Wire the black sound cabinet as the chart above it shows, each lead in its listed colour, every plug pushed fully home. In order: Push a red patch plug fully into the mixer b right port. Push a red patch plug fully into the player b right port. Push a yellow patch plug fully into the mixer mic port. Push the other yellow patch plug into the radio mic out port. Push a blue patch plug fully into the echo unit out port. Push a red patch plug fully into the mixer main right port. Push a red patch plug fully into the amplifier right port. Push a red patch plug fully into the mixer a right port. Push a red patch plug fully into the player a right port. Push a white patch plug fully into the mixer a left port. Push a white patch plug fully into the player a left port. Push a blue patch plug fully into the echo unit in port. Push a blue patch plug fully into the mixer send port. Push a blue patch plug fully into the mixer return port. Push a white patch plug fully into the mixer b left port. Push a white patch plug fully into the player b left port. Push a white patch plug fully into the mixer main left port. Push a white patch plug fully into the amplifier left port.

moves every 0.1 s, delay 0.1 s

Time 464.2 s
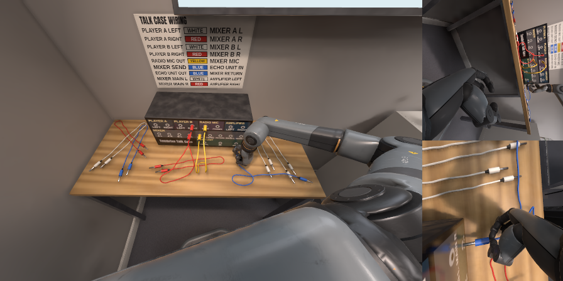C552 R536655347451572550548570447000t515536608i524551609m506544568r487542560e614574294 L468679231586481548534451420012t517474608i526434609m506456575r487460566e449597161 E484552

R499497501503505499500
Rt503506497i500495497m500500498r500500499
hold
Rt503507497i500494496m500500497r500501498
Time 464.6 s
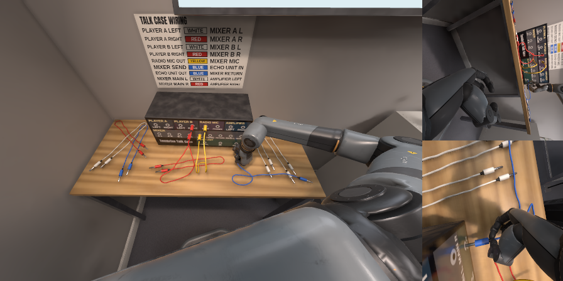C552 R535654347454571554546571446000t515536608i524551609m506544567r487542559e614574294 L468679231586480548534451420012t517474608i526434609m506456575r487460566e449597161 E484552

R500500503
R500499508
R501499511m500501499r500500499
R501500513t503508496i499493495r500500499
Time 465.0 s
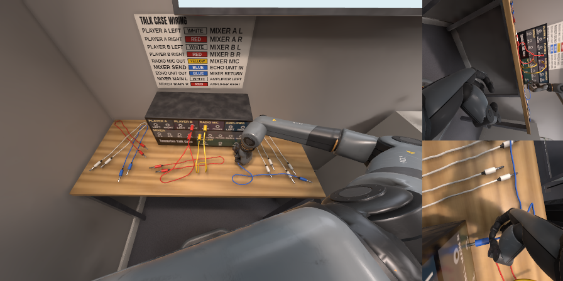C552 R536654350454571554546571446000t515536608i524551609m506544564r486543558e614575295 L468679231586480548534451420012t517474608i526434609m506456575r487460566e449597161 E484552

R500501511t503509496i499492495m500501499
R500499511t504510495i499490494
R500499512t504511494i499489493
R500499514i499488493
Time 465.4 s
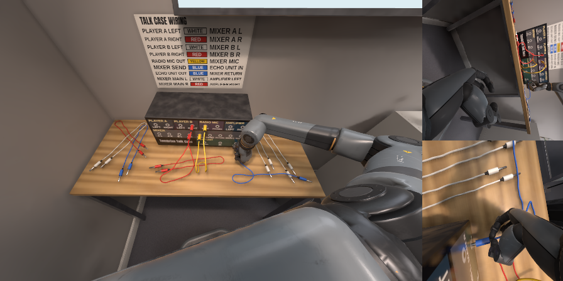C552 R536654352454571554546570446000t514537608i524552609m506545564r486543557e613576297 L468679231586480548534451419012t517474608i526434609m506456575r487460566e449597162 E484552

R500500513t505512494
hold
R499499509
R499499510
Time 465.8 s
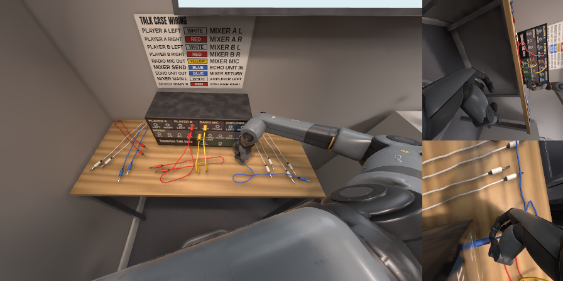C552 R536654353454571554546570446000t514538608i524552609m506545564r486543557e612576297 L468679231586480548534451420012t517474608i526434609m506456575r487460566e449597161 E484552

R499499512
R500500513501501500500
R500500513
R500500514
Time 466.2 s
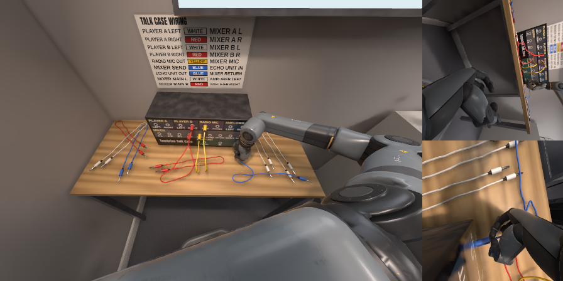C552 R536654354455571554545570445000t514538608i524552609m506545564r486543557e612576298 L468679231586480548534451419012t517474608i526434609m506456575r487460566e449597162 E484552

hold
R500500515
hold
hold
R500500515502500500500
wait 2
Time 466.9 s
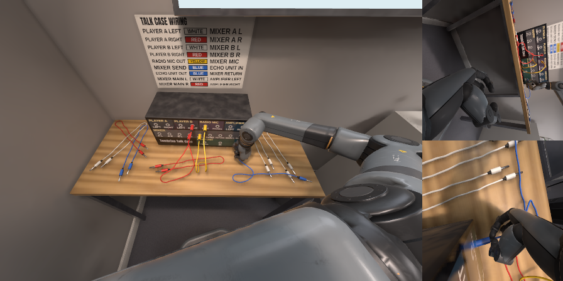C552 R536654355455571554545570445000t514539607i524553609m506545564r486543557e612577298 L468679232586480548534451419012t517474608i526434609m506456575r487460566e449598162 E484552

R501501503501500500500t505510494
Rt504503497i500495496m500499503r500499502
R501501503t503494499i501507499m500498507r500499505
Rt502489501i501514500m500500508r500497508
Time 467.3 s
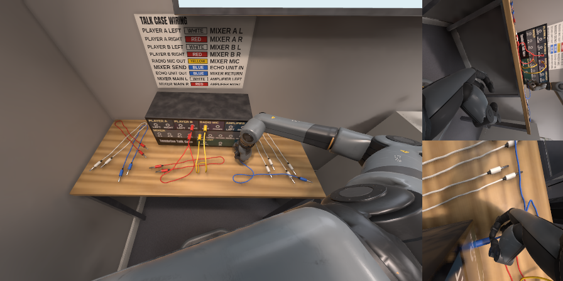C552 R536655353456571555545570445000t514537607i524553608m506544566r487542559e612576296 L468679231586480548534451420012t517474608i526434609m506456575r487460566e449597161 E484552

Rt503487502i502515501m500500507r500498507
R503498501t503488503i501510501m500501508r500499505
R508491494t503492501i500503501m500500507
R513482483500499500500t501499499m500500503
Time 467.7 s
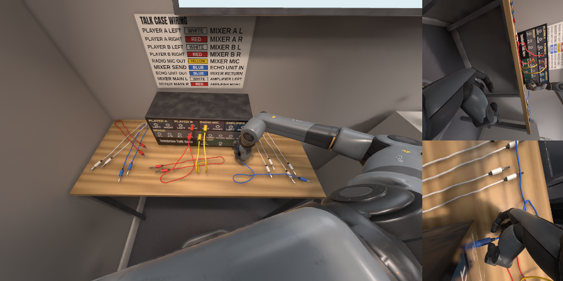C552 R537653352456571555545571445015t518524609i526567609m506544576r487540566e614574295 L468679231586481548534451420012t517474608i526434609m506456575r487460566e449597160 E484552

R515475468498493497500t500502499i500499500m500500499
R514470458496486493500
R510461460496482490500
R507451469496480489500
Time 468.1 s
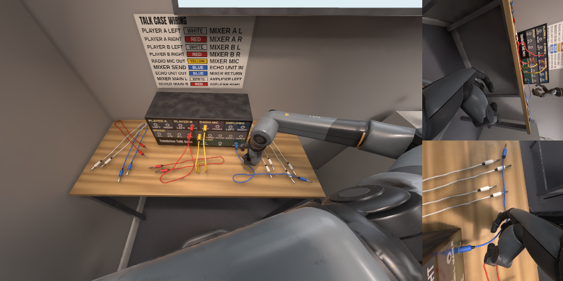C552 R543642339454575546557566450013t518526608i526566609m506544576r487540566e619563291 L468679231586480548534451420012t517474608i526434609m506456575r487460566e449597161 E484552

R504443482496479488500
R499439492497479487500
R486441496499478487500
R471447498500478487500
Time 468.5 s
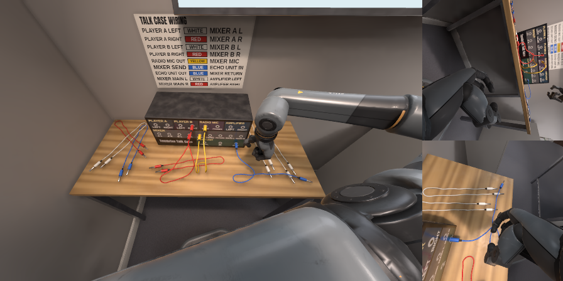C552 R544618331456585529580552469013t518526608i526566609m506544575r487540566e620547289 L468679231586480548534451420012t517474608i526434609m506456575r487460566e449597161 E484552

R454462500500478487500
R442478501501478488500e442532567
R434490500503477488500e431509564
R433496498505477488500e426485554
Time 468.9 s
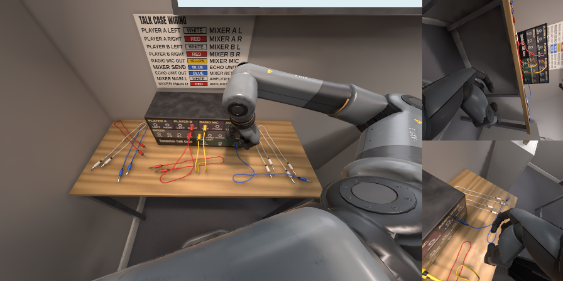C552 R524604330465592517593536499013t518526608i526566609m506544575r487540566e605558310 L468678231586481548534451420012t517474608i526434609m506456575r487460566e449597160 E484552

R434500497506478488500e423472543
R434501498506478489500e422464530
R435502498506477490500e421459517
R436504498507477491500e421456504
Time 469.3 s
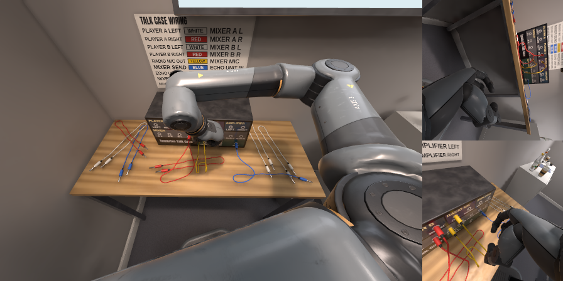C552 R496605329476596515593518533013t518526608i526566609m506544575r487540566e571549329 L468679231586480548534451420012t517474608i526434609m506456575r487460566e449598161 E484552

R436506498508477492500e423457493
R437509499508477493500e429468486
R441518499505478496500e443492486
R448529499502478500500
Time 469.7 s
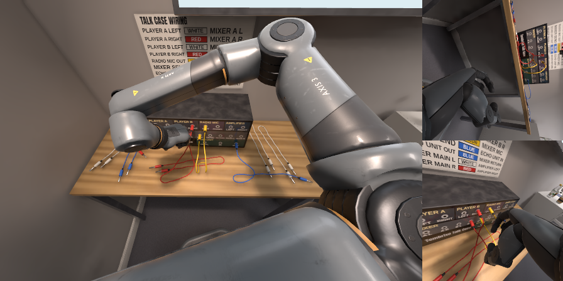C552 R469609329483597519577501564013t518526608i526566609m506544575r487540566e538532327 L468679231586480548534451420012t517474608i526434609m506456575r487460566e449597161 E484552

R465545501500478501500
R482556502499478501500
R493561501499478501500
R498561500499479501500
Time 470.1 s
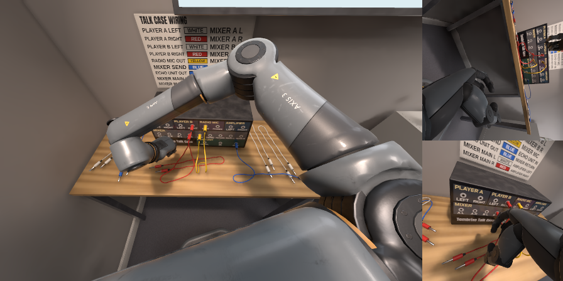C552 R455632329479597513549499587013t518526608i526566609m506544575r487540566e525541324 L468678231586481548534451420012t517474608i526434609m506456575r487460566e449597161 E484552

R500554500499482501500
R500547500499485501500
R500537500499490501500
R500528500500495501500
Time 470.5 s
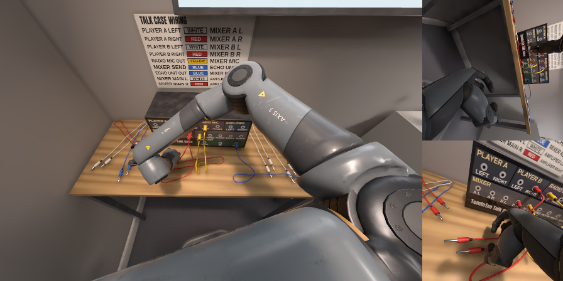C552 R455650329476597508530500595013t518526608i526566609m506544575r487540566e524549325 L468678231586481548534451420012t517474608i526434609m506456575r487460566e449597161 E484552

R500515499500498501500
R501505499
hold
hold
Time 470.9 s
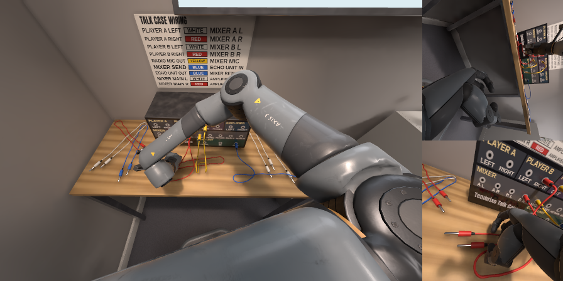C552 R455656329475597507527500596013t518526608i526566609m506544575r487540566e524553324 L468678231586480548534451420012t517474608i526434609m506456575r487460566e449597161 E484552

hold
R499502500
R499505500
R499506499499500500500
R499506499
